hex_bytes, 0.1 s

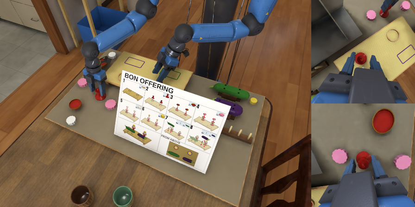R -308 814 696, -8 99 -15, -90 0 44, 49. L -13 726 705, -48 86 -17, -33 0 94, 46. Base. Camera 1595, -3 80 60, 100 3 0

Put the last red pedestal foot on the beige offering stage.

80180780C8008008007AE80080080080080080082B800800800
